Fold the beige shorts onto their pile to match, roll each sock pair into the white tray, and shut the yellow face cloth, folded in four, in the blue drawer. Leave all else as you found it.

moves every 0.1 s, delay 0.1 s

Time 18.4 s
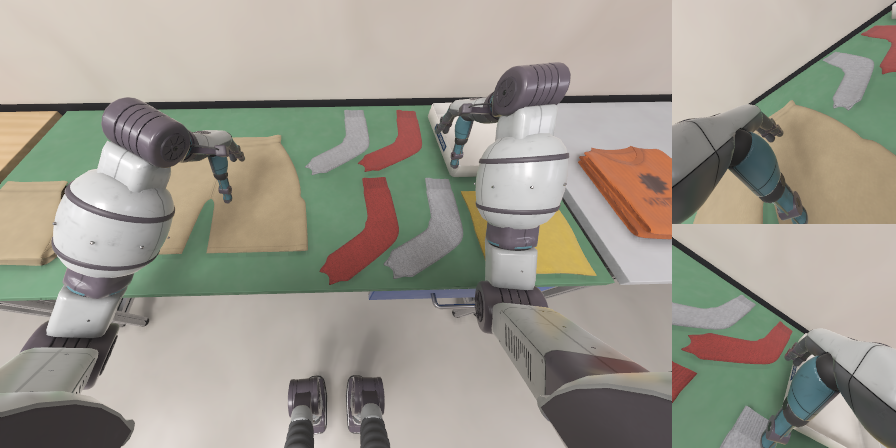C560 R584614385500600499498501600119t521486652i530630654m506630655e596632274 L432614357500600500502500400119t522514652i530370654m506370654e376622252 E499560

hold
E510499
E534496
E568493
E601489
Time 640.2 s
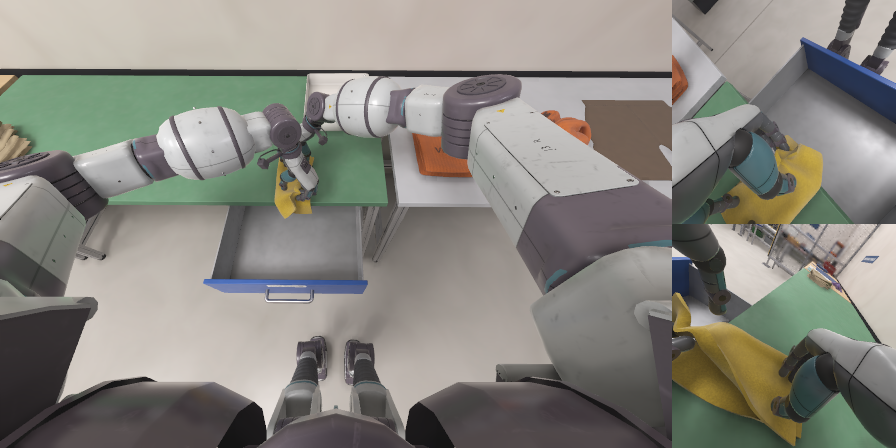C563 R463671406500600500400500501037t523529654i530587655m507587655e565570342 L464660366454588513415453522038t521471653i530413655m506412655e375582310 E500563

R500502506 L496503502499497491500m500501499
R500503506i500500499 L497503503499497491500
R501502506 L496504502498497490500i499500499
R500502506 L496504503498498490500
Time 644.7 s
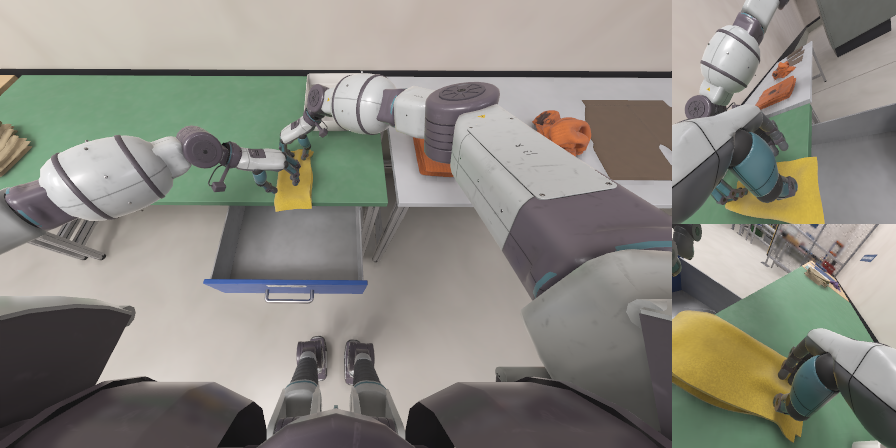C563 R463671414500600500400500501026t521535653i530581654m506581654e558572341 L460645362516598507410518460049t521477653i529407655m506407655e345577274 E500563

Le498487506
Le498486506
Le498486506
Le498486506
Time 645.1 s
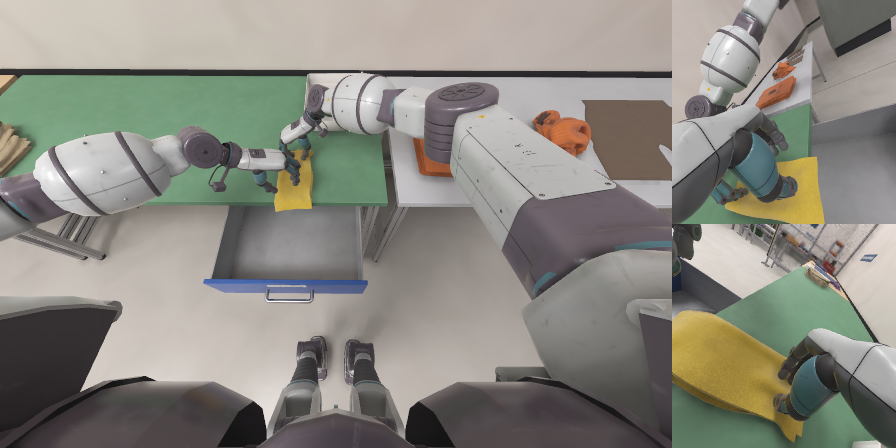C563 R463671414500600500400500501026t521535653i530581654m506581654e558573341 L460645362516598507410518460049t521477653i529407655m506407655e344572276 E500563

L499501500500499500500e498488505
L499502499501497499500t501503500i500497500m500497500e497492500
L500501497502495498500
L501502494503494497500
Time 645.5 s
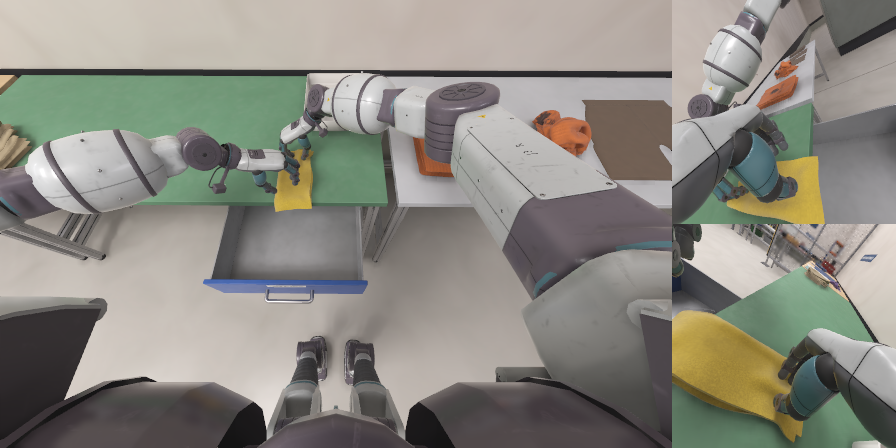C563 R463671414500600500400500501026t521535653i530581654m506581654e558572341 L459645361517598509412519457052t521478653i530406655m506405655e343567277 E500563

L501503494503493497500
L500503494503492496500t500501500
L501504493504492496500
L500505493505491496500
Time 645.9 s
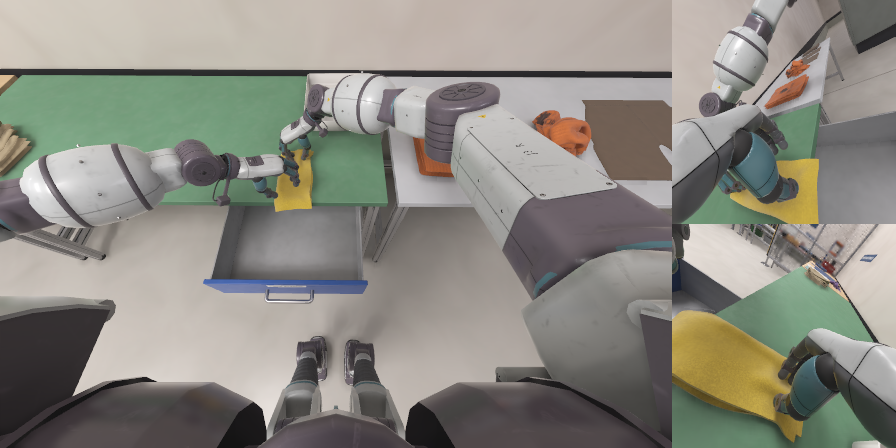C563 R463671414500600500400500501026t521535653i530581654m506581654e558572341 L460646359520597515418525449055t522479653i530404655m506404655e342567273 E500563

L501505493505490495500
L500506493505490495500e498517477
L501507492505490495500e499519477
L501507493505489495500e501523475
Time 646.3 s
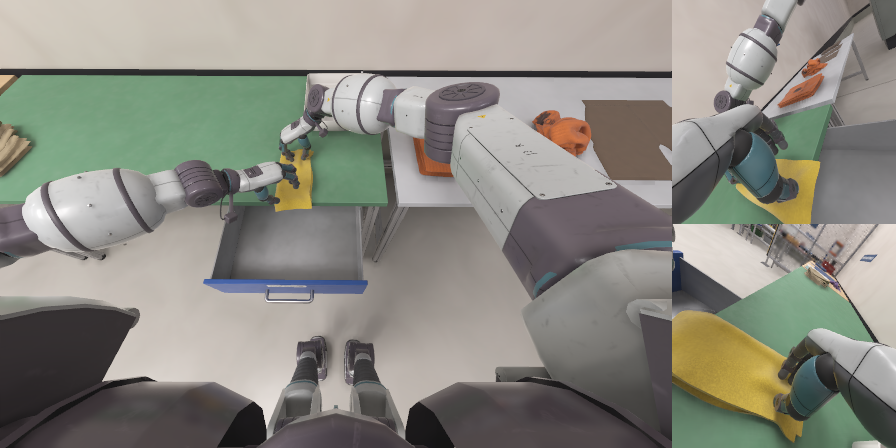C563 R463671414500600500400500501026t521535653i530581654m506581654e558573341 L460648357524594524427534440055t522480653i530404655m506404655e340572265 E500563

L502508493505488495500e503528473
L501507494506488494500e505530471
L501508494506488494500e507532470
L501509495506488495500e510535469
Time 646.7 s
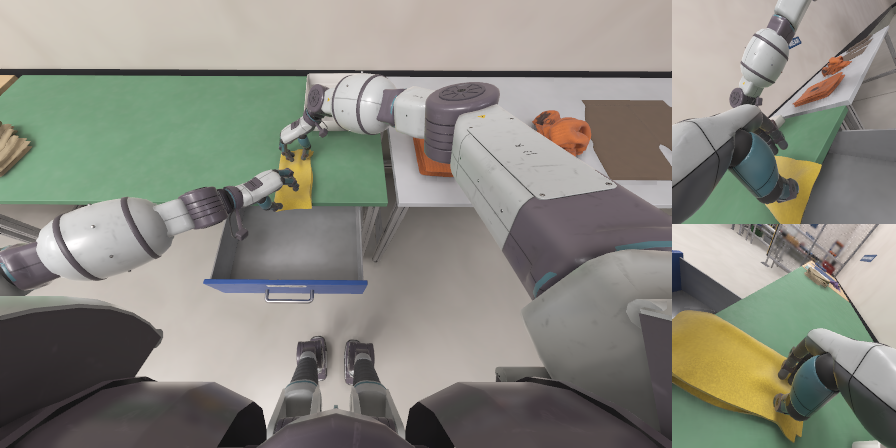C563 R463671414500600500400500501026t521535653i530581654m506581654e558572341 L461651354527590534441544432055t522480653i530404655m506404655e341582254 E500563

L501510496506487495500e513536468
L501511496506487495500e517539466
L502510497507487495500e522543463
L502512497508487496500
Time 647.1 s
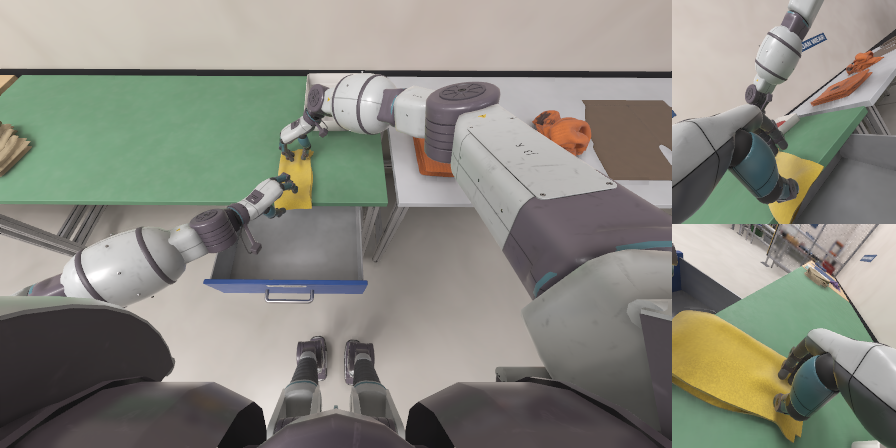C563 R463671414500600500400500501026t521535653i530581654m506581654e558572341 L461654353527585546457553427055t522480653i530404655m506404655e345596242 E500563

L502512498508488498500
L503513498508488499500
L503513498508488499500
L502515498508488499500
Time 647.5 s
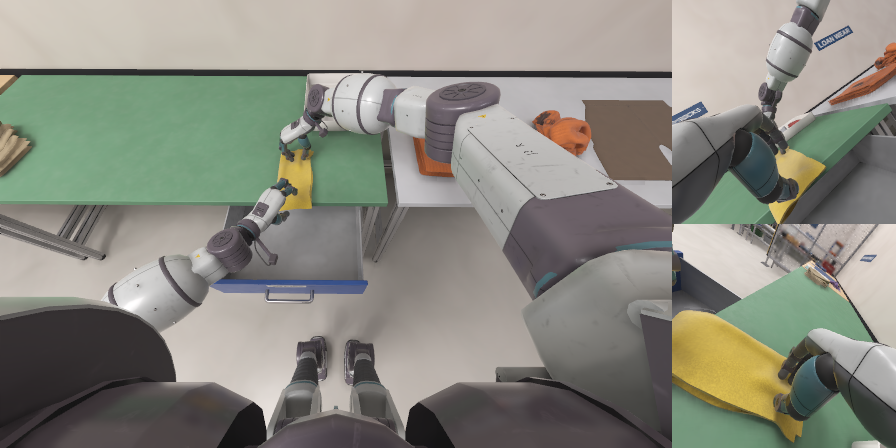C563 R463671414500600500400500501026t521535653i530581654m506581654e558572341 L462658352521578559472562427055t522480653i530404655m506404655e357614226 E500563

L502514498508489498500
L503515498507489498500e552536460
L503515499507489499500e555532463
L502514500507489499500e558529465
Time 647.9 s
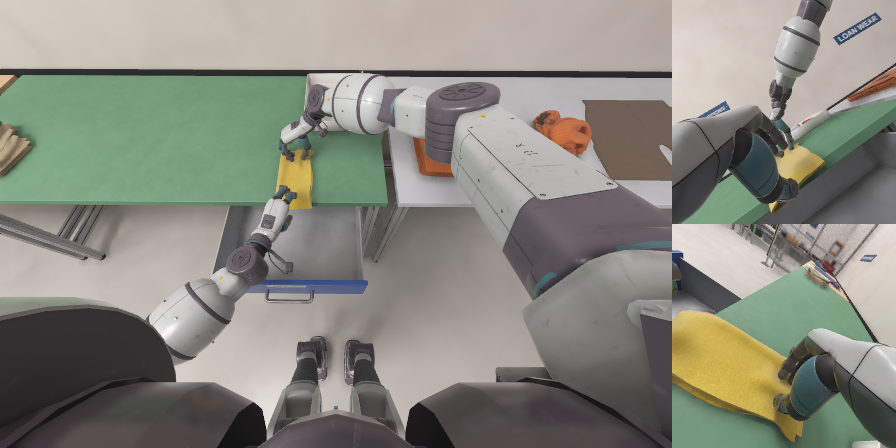C563 R463671414500600500400500502026t521535653i530581654m506581654e558572341 L462664351513571569485570431055t522480653i530404655m506404655e376630208 E500563

L502515499507490499500e558525467
L502516498506490499500e554520473
L502515499506490499500e546516481
L502514506505493499500e531512495
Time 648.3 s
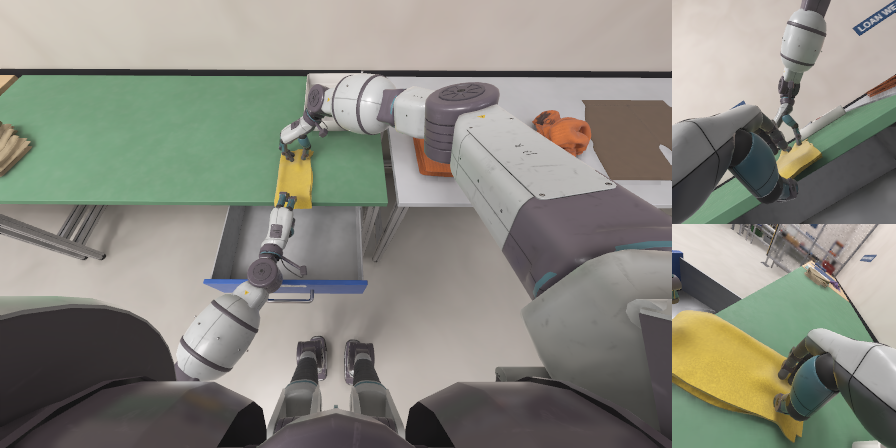C563 R463671415500600500400500501026t521535653i530581654m506581654e558573341 L463670351504564577496577436055t522480653i530404655m506404655e399640195 E500563

L501517512
L500512521501499500500
L500509524
L500504524
